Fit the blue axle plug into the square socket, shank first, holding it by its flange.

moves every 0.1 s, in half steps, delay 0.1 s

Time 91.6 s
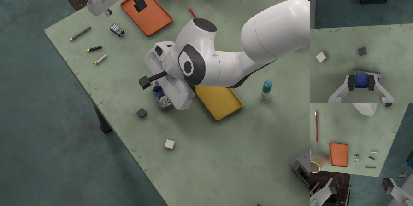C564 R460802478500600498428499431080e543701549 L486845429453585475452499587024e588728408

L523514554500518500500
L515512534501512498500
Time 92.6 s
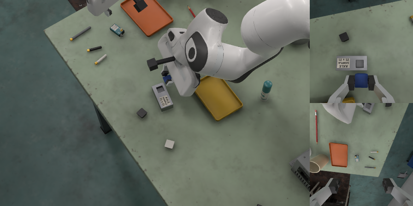C564 R460802478500600498428499431080e543701549 L491848441450585482465500594024e588729412

L476510488
L478514486
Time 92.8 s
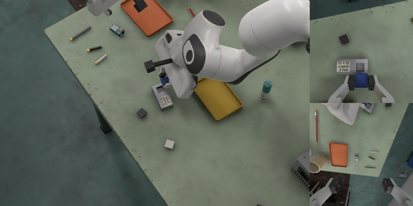C564 R460802478500600498428499431080e543701549 L488849440450585482465500594024e586730411

L483516489
L490516494499500502500
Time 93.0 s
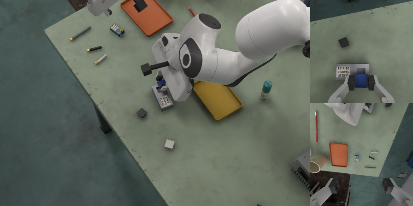C564 R460802478500600498428499431080e543701549 L486851439450585482464500593024e585732411

L494512498e492512494
L497508500
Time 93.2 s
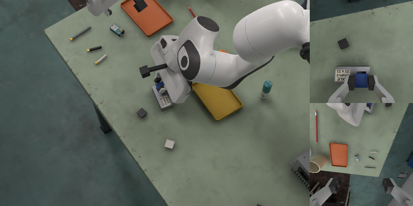C564 R460802478500600498428499431080e543701549 L485852438450584481465500594024e584734410

L498506499
L499506502
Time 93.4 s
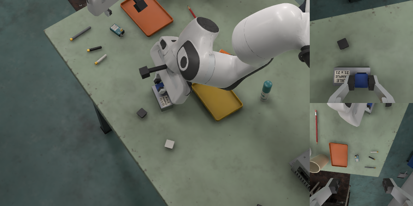C564 R460802478500600498428499431080e543701549 L485853438450584481464500593024e583735409

L500508500
L502510501
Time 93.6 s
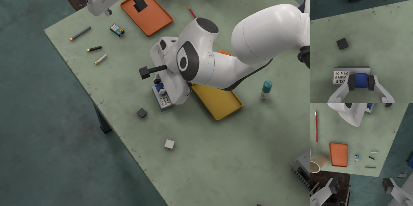C564 R460802478500600498428499431080e543701549 L485854438450584481464500593024e582736410

L500510500
L500510500
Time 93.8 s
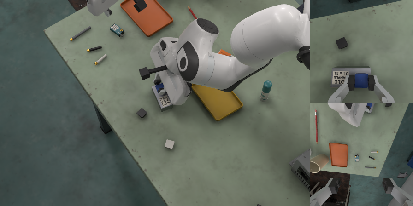C564 R460802478500600498428499431080e543701549 L485855438450584481464500593024e582736410

L500508500
L502508501
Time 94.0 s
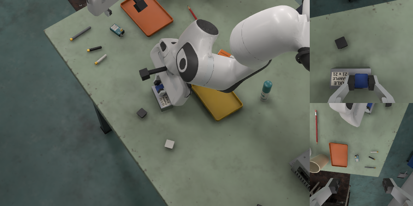C564 R460802478500600498428499431080e543701549 L485856438450584481464500593024e582737410

hold
hold
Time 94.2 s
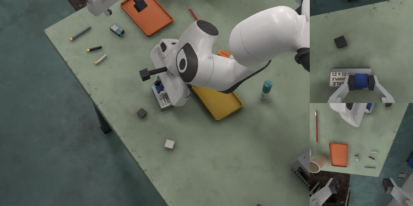C564 R460802478500600498428499431080e543701549 L485857438450584481464500593024e581737410

hold
L500500500500500500510
L500500500500500500506
hold
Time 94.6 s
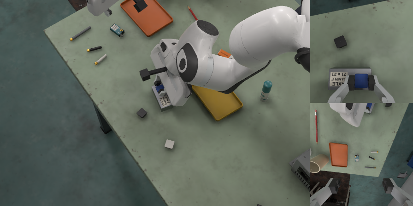C564 R460802478500600498428499431080e543701549 L485857438450584481464500593024e581737410

hold
L500494500
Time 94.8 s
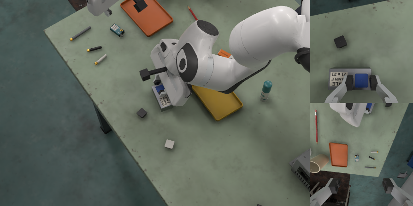C564 R460802478500600498428499431080e543701549 L485857438450584481464500593030e581737410

L500486500
L503474500500500500530
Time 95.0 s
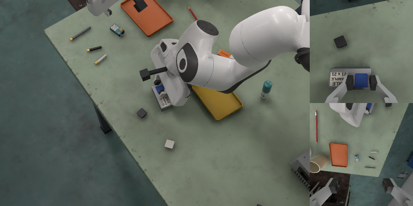C564 R460802478500600498428499431080e543701549 L485857438450584481464500593030e582737410

L509462502
L515448507
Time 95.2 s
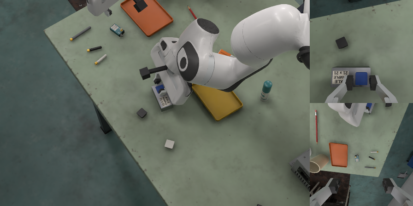C564 R460802478500600498428499431080e543701549 L485854438450584481465500593030e583735410

L523440510
L526442509
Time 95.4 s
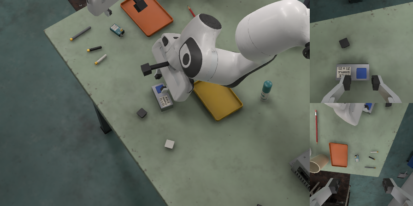C564 R460802478500600498428499431080e543701549 L487848439450584481465500594046e586731410

L526450509
L522464508
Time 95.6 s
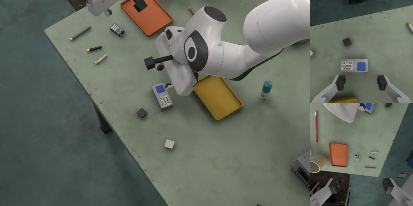C564 R460802478500600498428499431080e543701549 L490842440449584481465500594060e590726410

L516476506
L509488505
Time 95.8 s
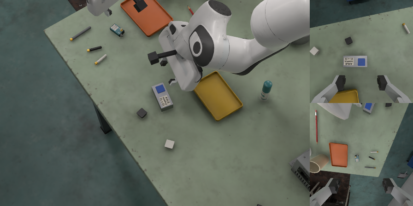C564 R460802478500600498428499431080e543701549 L492837441449584481465500594060e594722411

hold
L500498500
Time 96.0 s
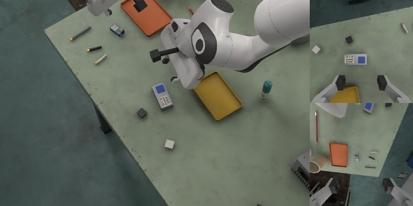C564 R460802478500600498428499431080e543701549 L493836442450584481465500594060e595721411

hold
hold
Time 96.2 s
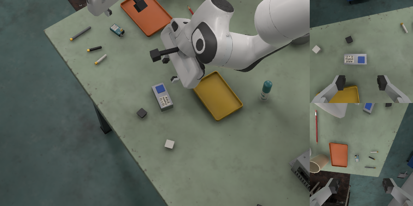C564 R460802478500600498428499431080e543701549 L494836442450584481465500594060e595721411

hold
hold
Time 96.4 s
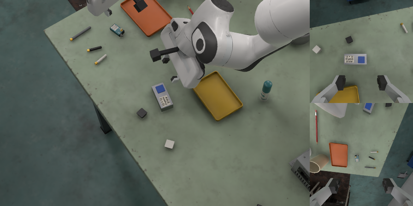C564 R460802478500600498428499431080e543701549 L493836442450584481465500593060e595721411

hold
hold
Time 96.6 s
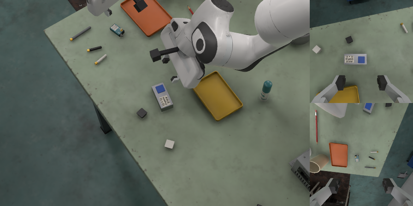C564 R460802478500600498428499431080e543701549 L493836442450584481464500593060e595721411

hold
hold
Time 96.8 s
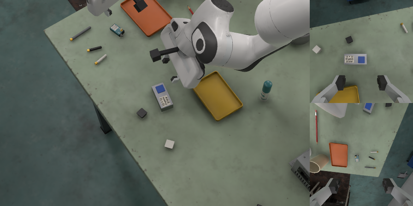C564 R460802478500600498428499431080e543701549 L493836442450584481464500593060e595721411

hold
hold
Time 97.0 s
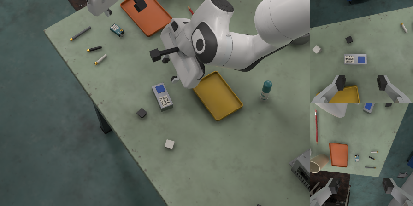C564 R460802478500600498428499431080e543701549 L493836442450584481464500593060e595721411

done
